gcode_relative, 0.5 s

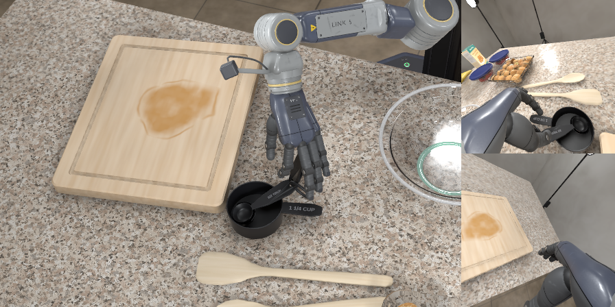R 592 2 256, 0 0 -100, 100 0 0, 96, tips 15 -12 123, 21 106 124, 4 106 125, -13 107 122, -28 104 102. L 641 537 139, 26 3 -96, 7 -100 -1, 65, tips 20 -24 125, 21 -69 125, 4 -139 114, -16 -134 108, -36 -120 90. Camera 905 1315 1264, -14 -59 -80, -93 36 -11

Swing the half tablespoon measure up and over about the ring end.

T1 G91 G1 X0.0 Y0.1 Z0.0
T2 G91 G1 X46.0 Y0.1 Z-51.5 A-0.5 B2.5 C0.2 S65.5
